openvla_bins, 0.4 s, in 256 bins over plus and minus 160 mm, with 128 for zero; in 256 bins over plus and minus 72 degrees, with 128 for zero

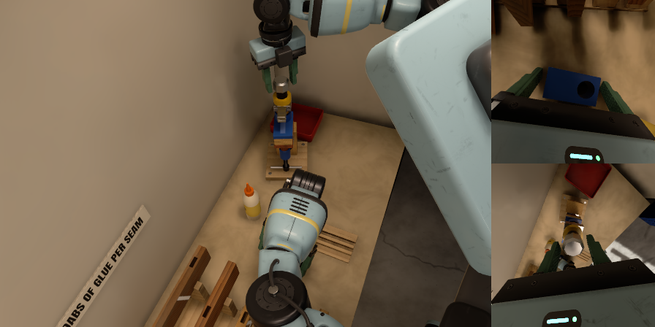R 82 -190 881, 15 60 78, 93 -35 9, 50. L 89 232 925, -21 86 46, -76 -44 48, 110. Base. Camera 903, -13 -61 -78

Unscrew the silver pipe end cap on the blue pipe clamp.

128 128 129 140 181 197 117 135 93 113 131 134 132 255 128 128 128
